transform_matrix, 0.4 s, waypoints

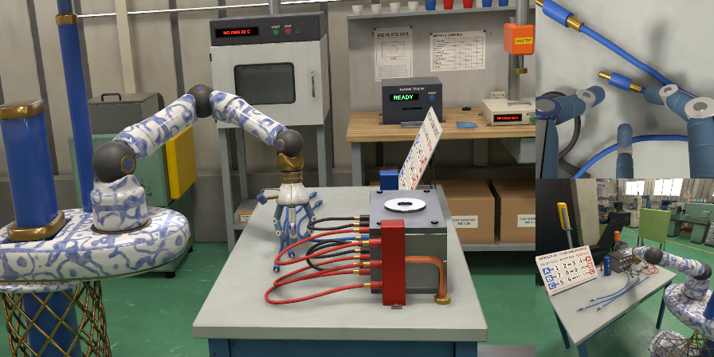R 515 18 887, 0 -13 -99, 5 99 -13, 48, tips 0 -32 147, 27 16 147, -28 16 146. Base. Camera 535 -1761 1525, -4 97 -26, 100 3 -6
matrix: -0.999 0.054 0.000 0.515 0.053 0.989 -0.134 0.018 -0.007 -0.134 -0.991 0.887; gripper: 0.048; thumb: 0.000 -0.032 0.147; index: 0.027 0.016 0.147; middle: -0.028 0.016 0.146
base: 0.000 0.000 0.000

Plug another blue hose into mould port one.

matrix: -0.997 -0.071 0.015 0.520 -0.072 0.982 -0.173 0.023 -0.002 -0.174 -0.985 0.890; index: 0.028 0.016 0.147
